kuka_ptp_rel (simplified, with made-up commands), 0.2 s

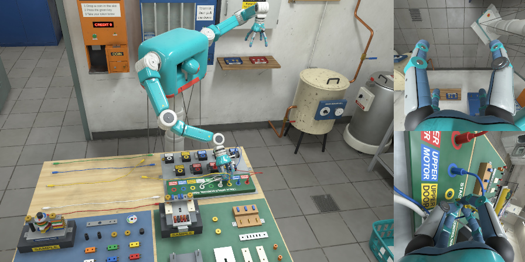R joints 42 27 -55 61 5 -60 131, 622 -311 70, 63 -34 -70, 8 -86 50, 1, tips 0 0 121, 12 0 122, 0 14 122, -7 0 125. L joints 65 96 -29 111 -64 116 -49, 327 425 533, 0 0 -100, 0 -100 0, 126, tips 0 73 123, 73 0 123, 0 -73 123, -73 0 123. Torso joints 660. Base. Camera 1132 -1393 1267, -45 66 -60, 81 59 4

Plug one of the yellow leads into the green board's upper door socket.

R: PTP_REL {A1 -0.20, A2 0.08, A3 1.23, A4 -0.05, A5 2.16, A6 1.65, A7 -0.59}
R: GRIP(0.0)
